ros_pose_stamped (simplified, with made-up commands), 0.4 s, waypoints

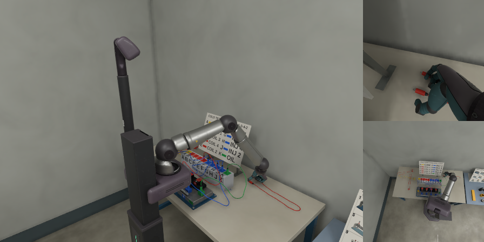R 653 -110 26, -17 52 -84, 97 -9 -25, 38, tips 15 9 119, 15 81 116, 6 43 74, -10 40 66, -21 39 59. Base. Camera -483 -868 903, 57 76 -32, 79 -61 -4
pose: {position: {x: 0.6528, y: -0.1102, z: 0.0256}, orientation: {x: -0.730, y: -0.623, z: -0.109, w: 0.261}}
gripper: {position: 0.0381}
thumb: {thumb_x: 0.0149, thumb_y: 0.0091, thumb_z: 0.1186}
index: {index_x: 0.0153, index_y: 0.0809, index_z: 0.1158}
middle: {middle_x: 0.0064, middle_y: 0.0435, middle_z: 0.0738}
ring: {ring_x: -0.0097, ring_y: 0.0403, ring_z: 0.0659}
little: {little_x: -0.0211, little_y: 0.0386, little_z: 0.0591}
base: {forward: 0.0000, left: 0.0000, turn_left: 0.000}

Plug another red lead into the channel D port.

pose: {position: {x: 0.6443, y: -0.1095, z: 0.0245}, orientation: {x: -0.729, y: -0.623, z: -0.112, w: 0.259}}
gripper: {position: 0.0195}
thumb: {thumb_x: 0.0168, thumb_y: 0.0230, thumb_z: 0.1059}
index: {index_x: 0.0172, index_y: 0.0700, index_z: 0.1079}
middle: {middle_x: 0.0065, middle_y: 0.0434, middle_z: 0.0733}
ring: {ring_x: -0.0097, ring_y: 0.0403, ring_z: 0.0661}
little: {little_x: -0.0210, little_y: 0.0390, little_z: 0.0583}
base: {forward: -0.0001, left: 0.0000, turn_left: 0.000}
